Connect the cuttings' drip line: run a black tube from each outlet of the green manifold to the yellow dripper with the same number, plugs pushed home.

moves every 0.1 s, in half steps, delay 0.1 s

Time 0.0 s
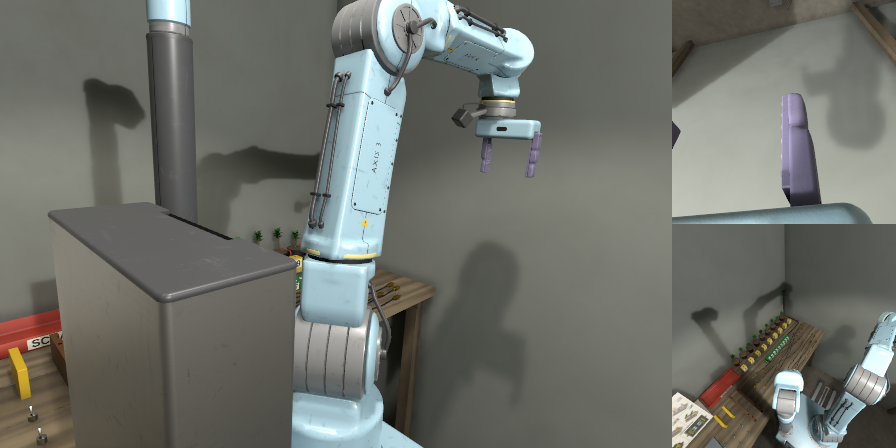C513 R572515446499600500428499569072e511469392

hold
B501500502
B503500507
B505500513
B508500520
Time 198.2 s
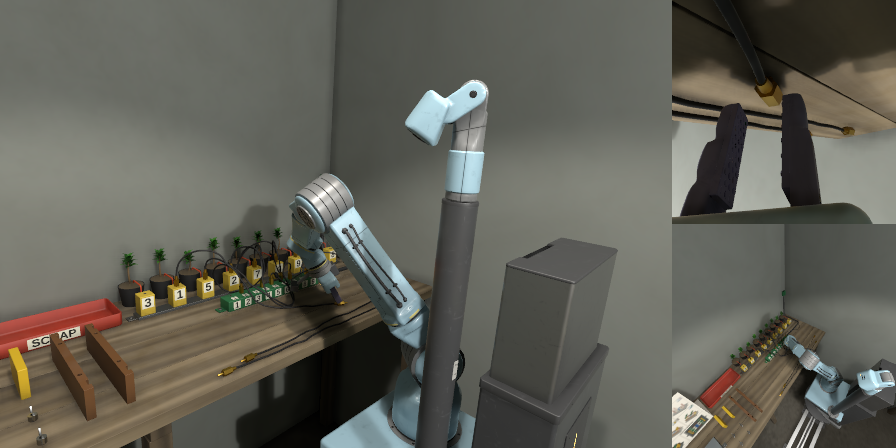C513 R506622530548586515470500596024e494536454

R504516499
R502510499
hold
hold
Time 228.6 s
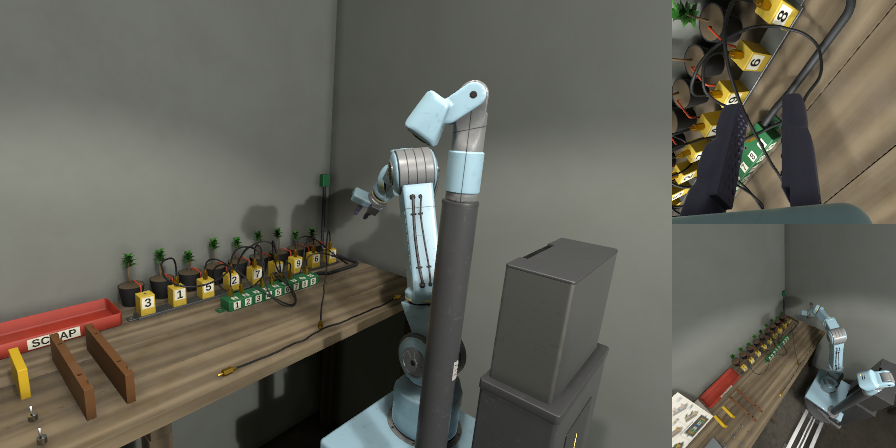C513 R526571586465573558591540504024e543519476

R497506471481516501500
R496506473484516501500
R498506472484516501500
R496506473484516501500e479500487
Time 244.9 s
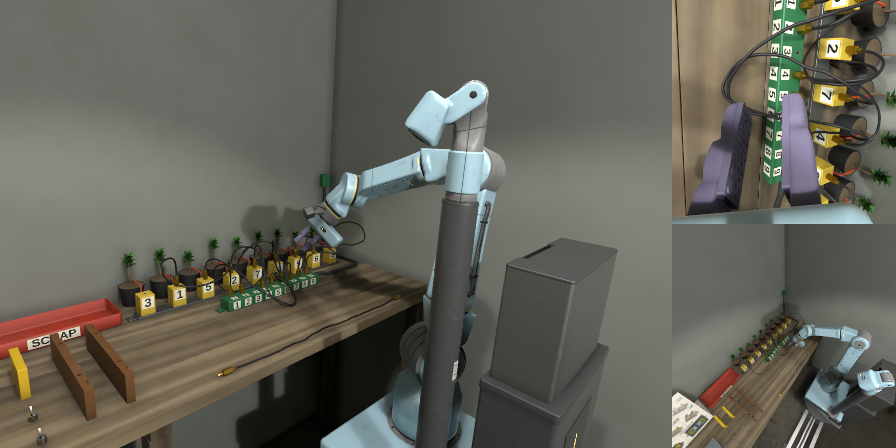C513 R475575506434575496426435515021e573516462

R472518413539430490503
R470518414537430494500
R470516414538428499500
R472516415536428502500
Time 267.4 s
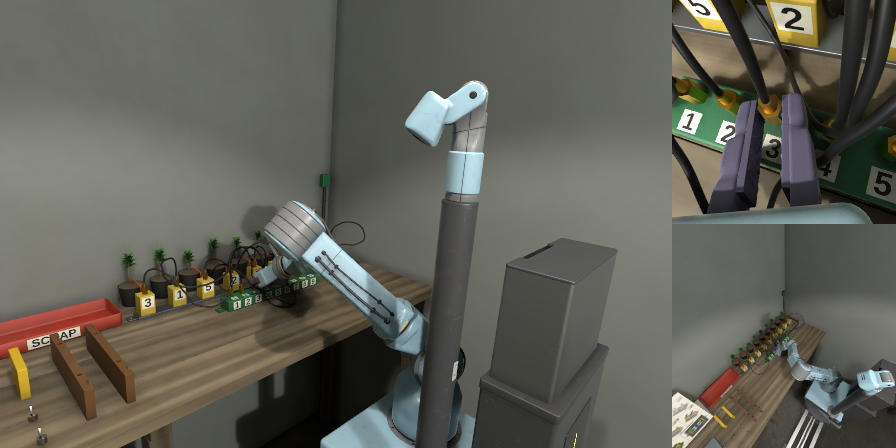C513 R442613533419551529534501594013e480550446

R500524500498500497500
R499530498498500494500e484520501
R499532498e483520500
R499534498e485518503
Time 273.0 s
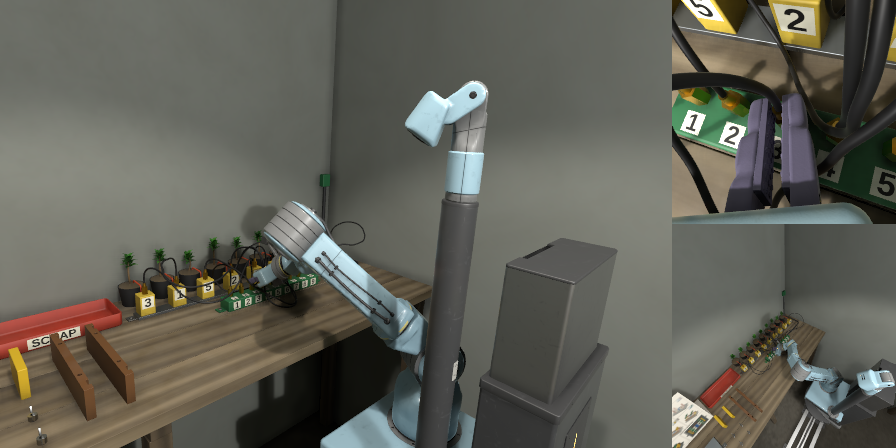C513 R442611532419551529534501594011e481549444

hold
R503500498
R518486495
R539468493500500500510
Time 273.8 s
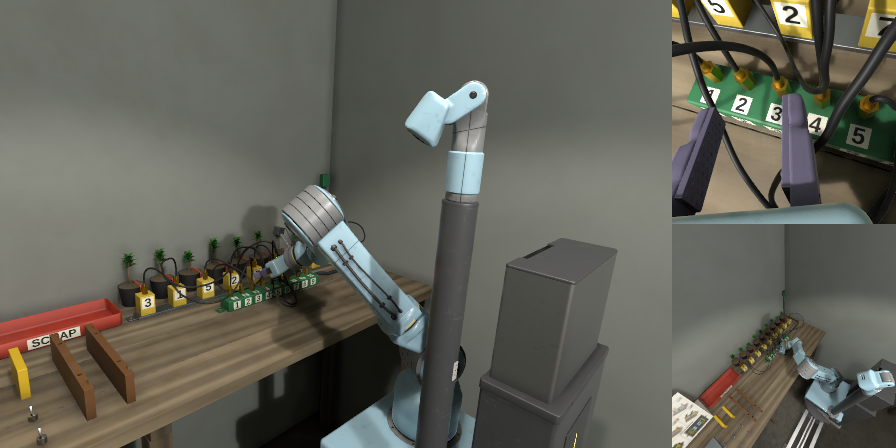C513 R453600529418550529534501594040e494537441

R517482493e522484493
hold
hold
hold
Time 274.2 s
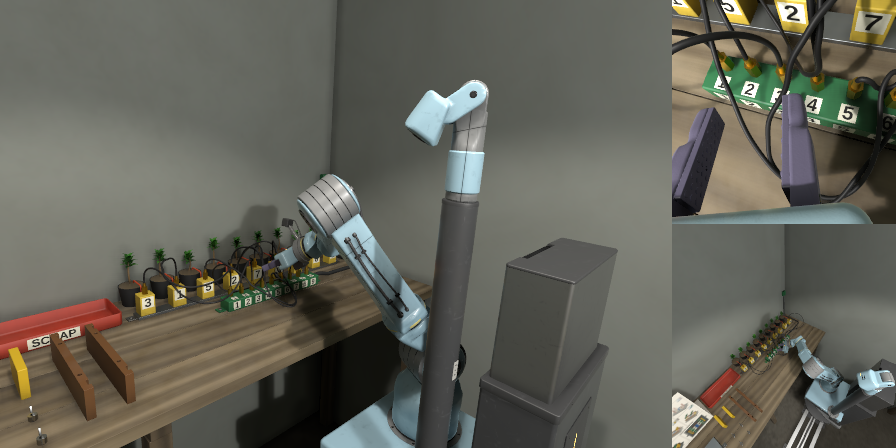C513 R456597528419550529534501594040e497535440

hold
hold
R498500501
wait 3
R512476489
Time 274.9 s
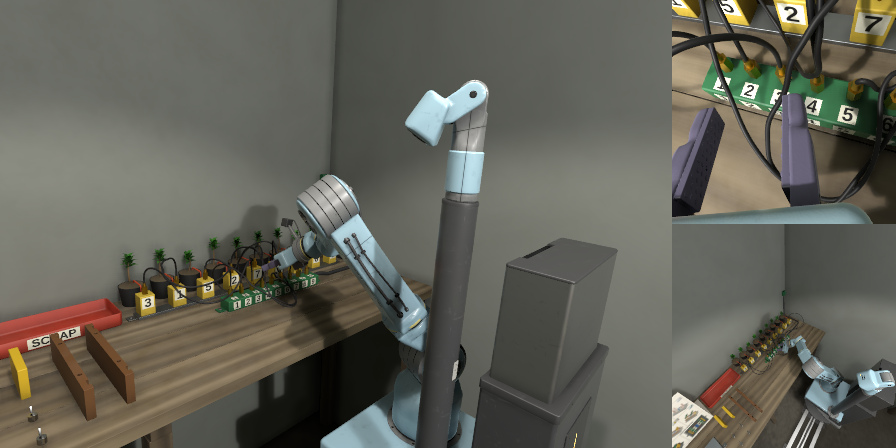C513 R456597528419550529534501594040e497535440

R523450477500500500503
R532424466499500503503
R536412464502500506511e568470444
R539402461507500514500e561482437
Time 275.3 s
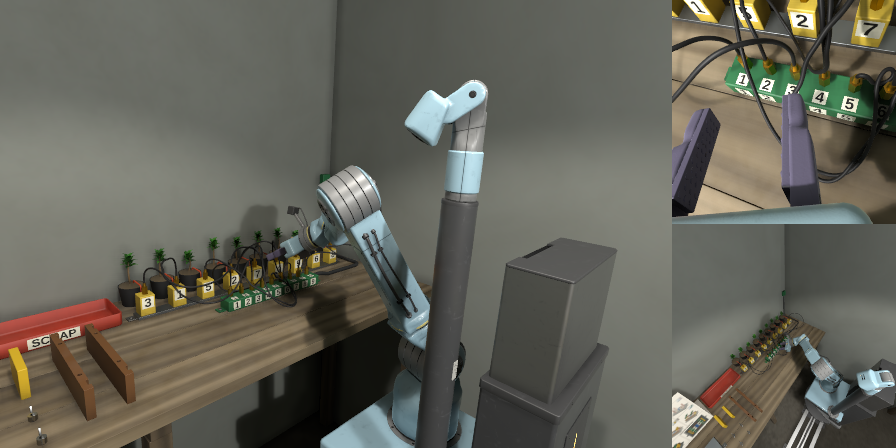C513 R463581522417548529534501594046e510528431

R537402458510500522519
R537402458511500531500
R535406462514500534514
R527424472512500528500
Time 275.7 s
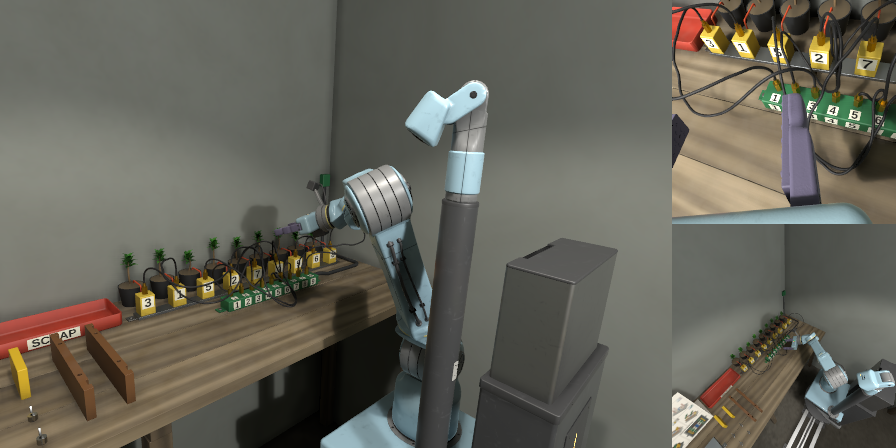C513 R471560513410528532534501594072e520527417

R520444479509500520500
R509470489506500513500
hold
hold
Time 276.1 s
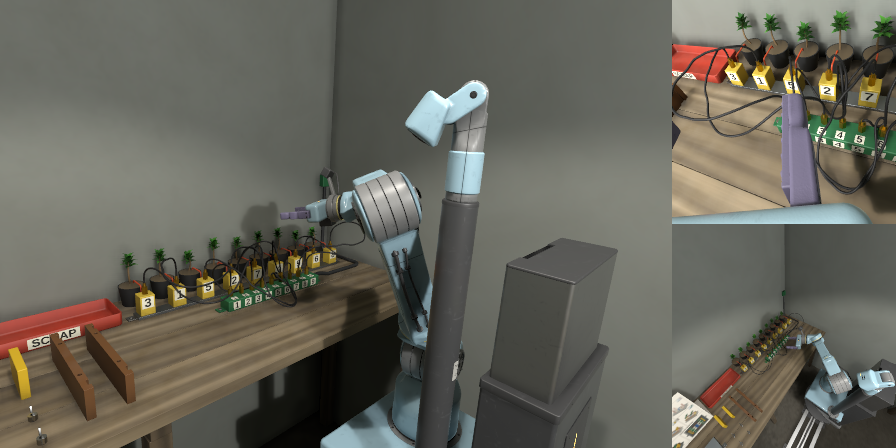C513 R474552510407517533534500594072e521529413

hold
R500500500
hold
hold
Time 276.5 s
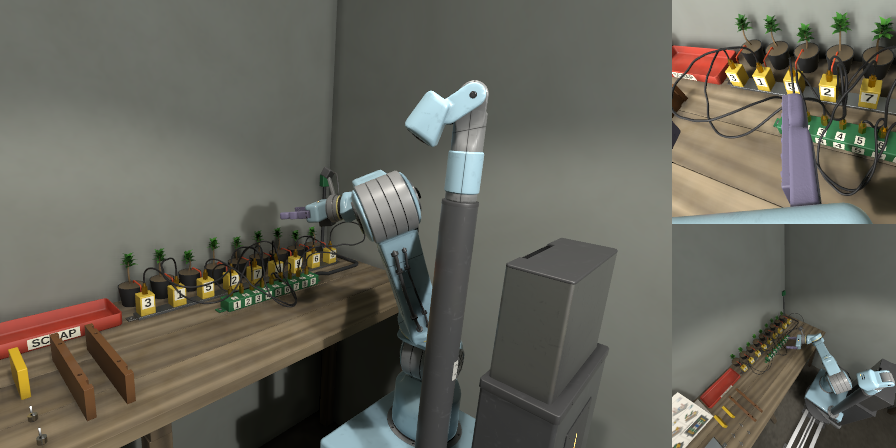C513 R474552510407517533534500594072e521529413

hold
hold
hold
hold
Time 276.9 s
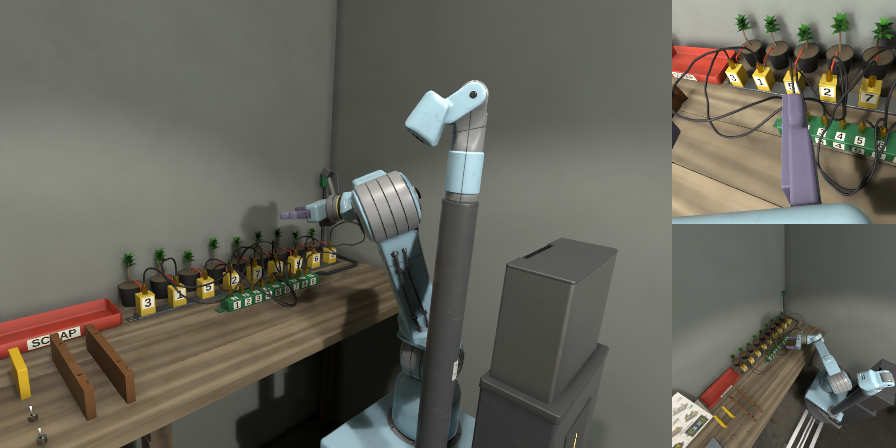C513 R474552510407517533534500594072e521529413

done
